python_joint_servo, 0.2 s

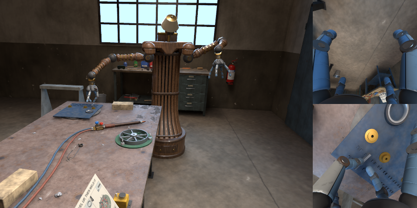R joints 105 89 -112 81 95 -61 75, 376 -882 841, 13 -2 -99, -17 -99 0, 16, tips 0 -18 179, 146 0 158, 0 18 179, -146 0 158. L joints 95 116 -85 127 101 -64 -3, 550 478 1163, 32 4 -95, -75 62 -23, 195, tips 0 110 179, 110 0 179, 0 -110 179, -110 0 179. Torso joints 321. Base. Camera 2743 -387 1571, -95 9 -31, 9 100 3
right.servo_j([1.832, 1.552, -1.953, 1.421, 1.652, -1.056, 1.305])
right.gripper.move(0.016)
right.move_thumb(0.000, -0.018, 0.179)
right.move_index(0.146, 0.000, 0.158)
right.move_middle(0.000, 0.018, 0.179)
right.move_ring(-0.146, 0.000, 0.158)
left.servo_j([1.656, 2.026, -1.485, 2.214, 1.763, -1.113, -0.047])
left.gripper.move(0.195)
left.move_thumb(0.000, 0.110, 0.179)
left.move_index(0.110, 0.000, 0.179)
left.move_middle(0.000, -0.110, 0.179)
left.move_ring(-0.110, 0.000, 0.179)
torso.move(0.321)
base.move(0.000, 0.000, 0.000)

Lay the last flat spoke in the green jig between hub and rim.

right.servo_j([1.825, 1.537, -1.959, 1.405, 1.643, -1.050, 1.310])
right.move_thumb(0.000, -0.017, 0.179)
right.move_middle(0.000, 0.017, 0.178)
right.move_ring(-0.146, 0.000, 0.157)
left.servo_j([1.659, 2.033, -1.471, 2.208, 1.780, -1.120, -0.055])
torso.move(0.313)
